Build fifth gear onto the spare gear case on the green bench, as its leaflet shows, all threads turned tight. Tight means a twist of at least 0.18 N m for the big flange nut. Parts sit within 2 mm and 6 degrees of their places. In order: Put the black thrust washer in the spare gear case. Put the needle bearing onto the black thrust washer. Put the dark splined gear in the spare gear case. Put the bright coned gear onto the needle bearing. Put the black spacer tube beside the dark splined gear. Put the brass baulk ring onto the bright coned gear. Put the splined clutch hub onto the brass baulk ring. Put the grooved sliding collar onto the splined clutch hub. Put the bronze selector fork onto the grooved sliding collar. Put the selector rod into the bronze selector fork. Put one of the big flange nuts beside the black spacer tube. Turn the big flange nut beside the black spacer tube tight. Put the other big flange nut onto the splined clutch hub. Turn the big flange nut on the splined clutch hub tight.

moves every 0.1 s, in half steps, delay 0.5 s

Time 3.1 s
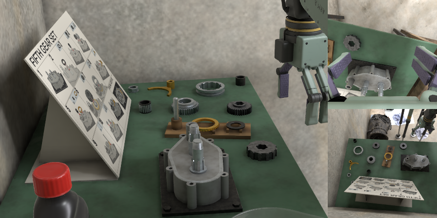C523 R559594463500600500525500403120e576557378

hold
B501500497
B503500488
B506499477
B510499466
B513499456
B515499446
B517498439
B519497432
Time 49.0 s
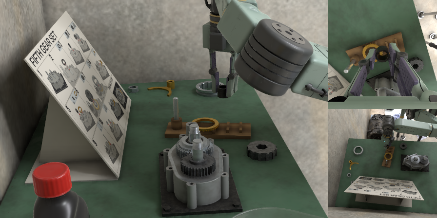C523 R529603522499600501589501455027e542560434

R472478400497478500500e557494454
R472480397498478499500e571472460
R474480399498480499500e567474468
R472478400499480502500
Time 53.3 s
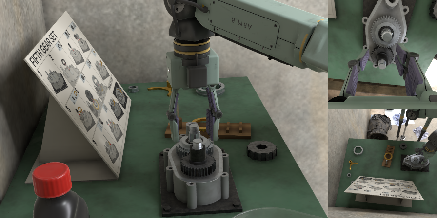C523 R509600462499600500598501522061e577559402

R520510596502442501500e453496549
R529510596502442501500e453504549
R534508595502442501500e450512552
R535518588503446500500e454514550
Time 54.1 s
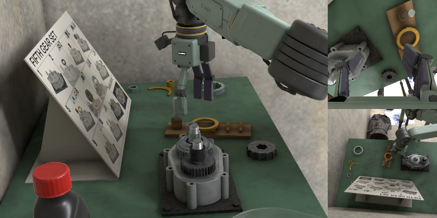C523 R512604506500600500546501589086e551557423

R503526503
R502516501
hold
R498502499
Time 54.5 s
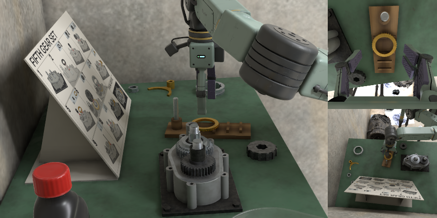C523 R518612520499600499516501599086e542560433

hold
hold
R498514499
R498528499500500497500
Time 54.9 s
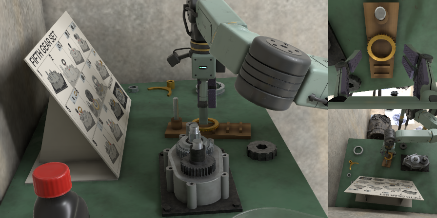C523 R519618521499600500515500599086e540565433

R498526499
R498516499500500500471
R500506500
R500504500
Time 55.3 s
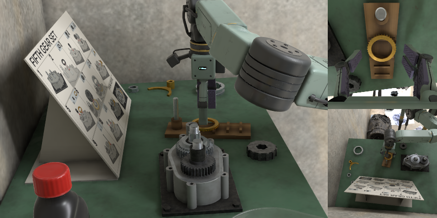C523 R519618521499600500515500599086e540565433

R500502500
hold
hold
R500462500
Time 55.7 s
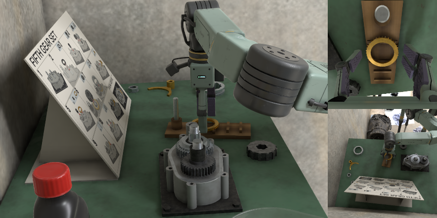C523 R518623521500600500515500599083e539567433

R500426497500502500500
R499414492500506500500
R497422479500514500500
R492444448500540500500
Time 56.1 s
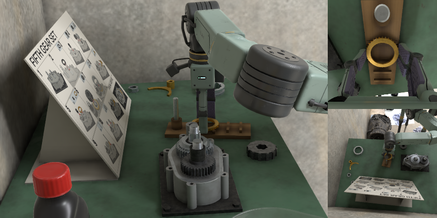C523 R518623521500600500515500599065e539568433

R486466417500564500500
R484478402498574499500e537522435
R484482399497576500500e546508440
R484482402497576500490e555494442
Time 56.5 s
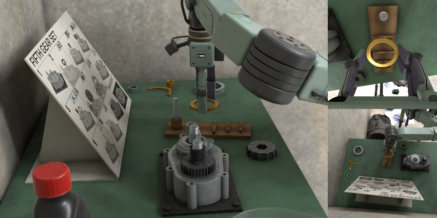C523 R518608519500600500519500598065e541562433

R484480402499574502500e563482448
R484480402500574500500e562486453
R486482406498572499500e552494460
R488488421497562500500e540500468
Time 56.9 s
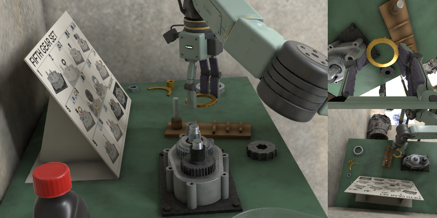C523 R515600501500600501562499579065e547564422

R490494441499548502500e535494477
R493504465500530500500e524494487
R497512485
R500512497
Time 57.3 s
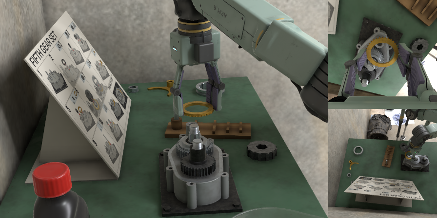C523 R512596480500600501594499533065e560563410

hold
hold
R500500500
hold
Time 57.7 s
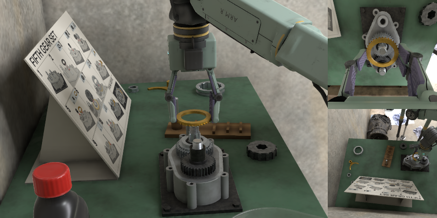C523 R510596468500600501600500504065e568562405

hold
R500506500
R502512501499500502500
R502518501
R500522500
R498524499
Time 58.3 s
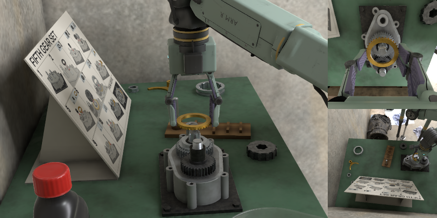C523 R510597468500600501600500504065e568563404

R500526500
R500524500
R500522500
R501518498
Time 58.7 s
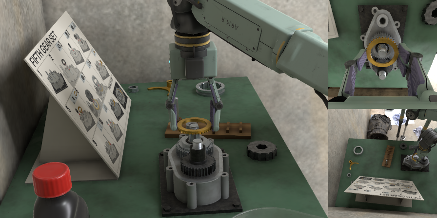C523 R510600469499600500600501504065e568564404

R501514498
R500506500
hold
hold
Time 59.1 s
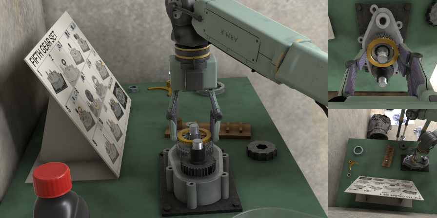C523 R510605468499600500600501504065e568567403

R500504500500500500514
hold
hold
hold
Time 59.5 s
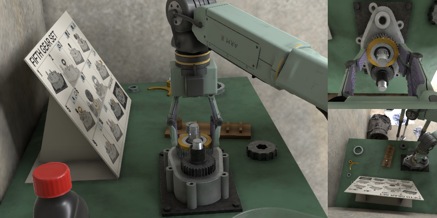C523 R510608468500600500600500504065e568568402

hold
hold
R502478501
R502442501
R515428510500502500504
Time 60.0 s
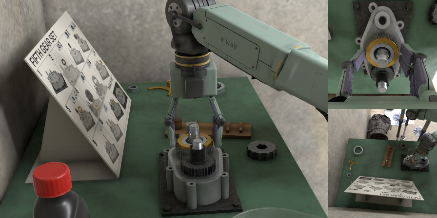C523 R510608468500600500600500504078e568568402

R542444525
R563480538500504500500
R573520544500504500500
R579544546500504497500
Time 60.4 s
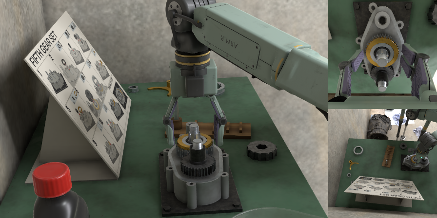C523 R510606468500600500600500504079e568567402

R583552547500506497500
R580552548501506498500
R580554548501506498500
R568554540501504498500e496500502
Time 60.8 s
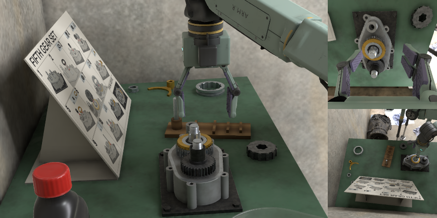C523 R518595473499600500600501502083e570561404

R548552527
R527544515501502498500
R512532508
R503520503
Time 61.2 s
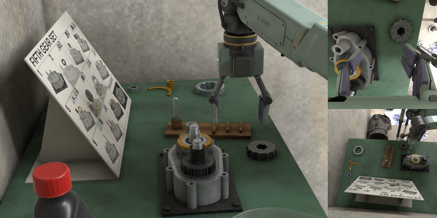C523 R536605484499600499600501498083e571563403

hold
R500502500
R500502500
hold
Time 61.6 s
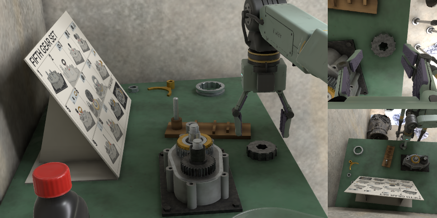C523 R547616490499600499600501495083e570563403

hold
hold
R500518500
R498536499
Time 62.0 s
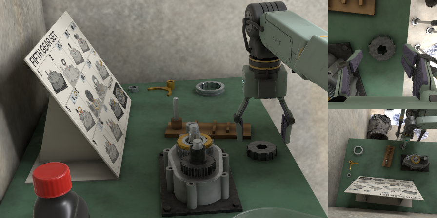C523 R547619490500600500600500495083e570564403

R498532499
R499518502500500500471
R500510500
R500506500
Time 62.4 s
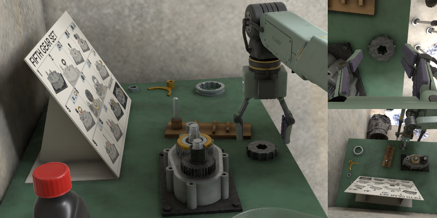C523 R547619490500600500600500495083e570565403

hold
R500500500
hold
hold
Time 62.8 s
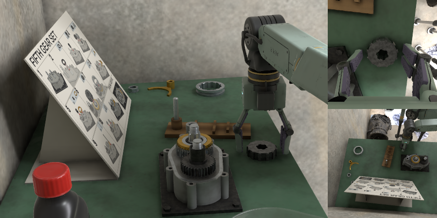C523 R547626490500600500600500495080e569567402

R498462499
R497422497
R487406491500502500500
R469412481500504500500
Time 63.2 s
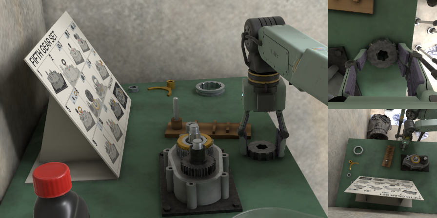C523 R547626490500600500600500495063e568567402

R445426469500506500500
R427442459500510500500
R420452452500512500500
R418458451500512500500
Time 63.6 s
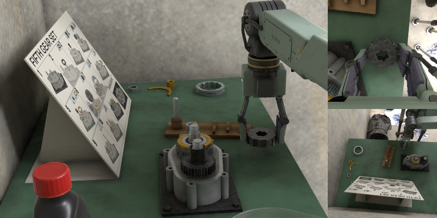C523 R546615490500600500600500495063e570564403

R415458451499512502500e501480508
R418462454499512502500e508464512
R432478460500510503500e498484509
R448498469500506503500
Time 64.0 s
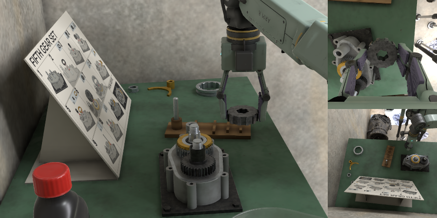C523 R533600482500600500599500489063e571563403

R470512482499504502500
R490516494
R497512500
hold
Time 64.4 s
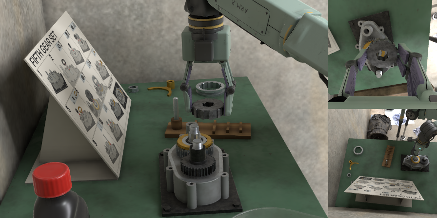C523 R516592472501600501598499480063e570560405

R500500500
hold
hold
R503506500
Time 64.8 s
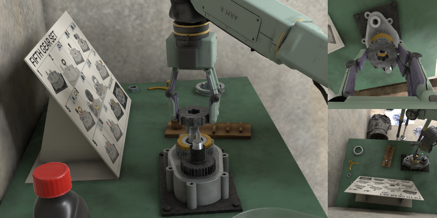C523 R510595468500600500597500477063e568562405

R503514500
R500520500
R500522500
R500524500
R500524500
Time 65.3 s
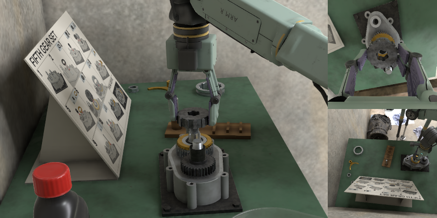C523 R510595468500600500597500477063e568562405

R502520501
R502514501
R502508501
hold
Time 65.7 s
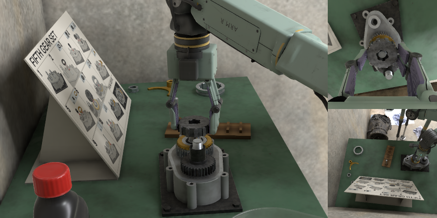C523 R510600468500600500597500477063e568564404

hold
R502502501500500500513
hold
hold
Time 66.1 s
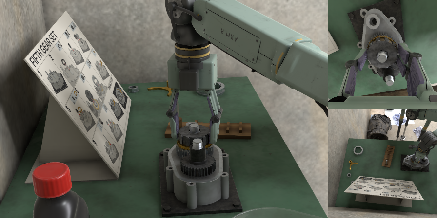C523 R510605468500600500597500477063e568567403

hold
hold
hold
R501488514500500500524
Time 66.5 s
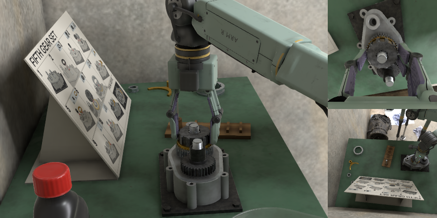C523 R510605468500600500597500477067e568567403

R506468539
R509468566
R511490591
R514508607
R516512611
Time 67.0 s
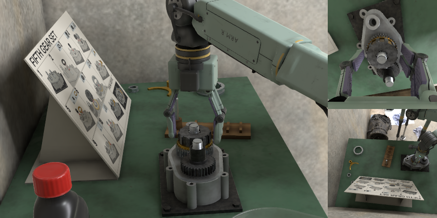C523 R510605468500600500597500477076e568567403

R515510605
R515510605
R514510610
R514512610e441508578
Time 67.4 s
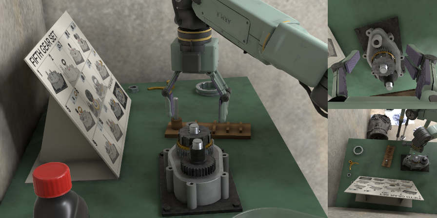C523 R512600482500600500597500478098e562562410

R516512608e443514583
R516512611e453504589
R516510611
R515510605
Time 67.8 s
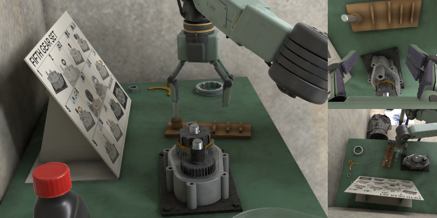C523 R516603506500600500597500477100e550557424

R514510607e464522598
R514510610e467530603
R514512607e481516599
R516510608
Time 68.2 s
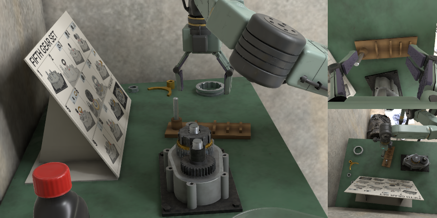C523 R519605531500600500597500477100e538558443

R514512607
R513516608
R510524590
R507540559
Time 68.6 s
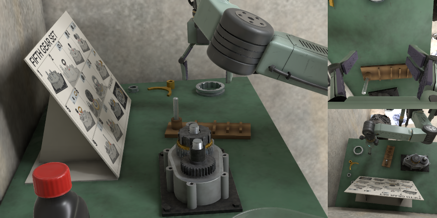C523 R523608554500600499597499477100e531560466

R502544531
R498534512
R499520502
R498510499
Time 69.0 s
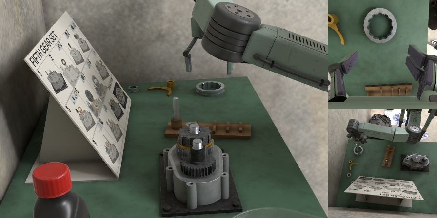C523 R526611579500600499597499478100e530562489

R498504499
hold
hold
R500520500
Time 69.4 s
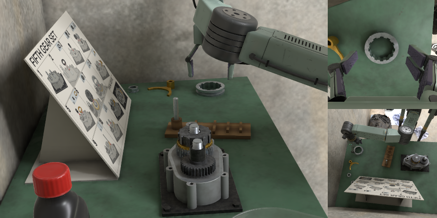C523 R527619587500600499597500477100e530566497

R500538497
R500534497
R498520499502500501473
R500510500
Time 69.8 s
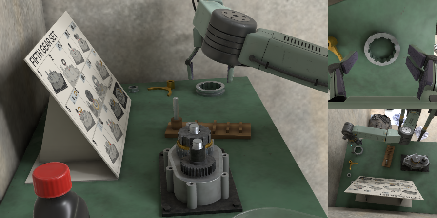C523 R527620587500600500597500477100e530567497

R500506500
hold
hold
hold
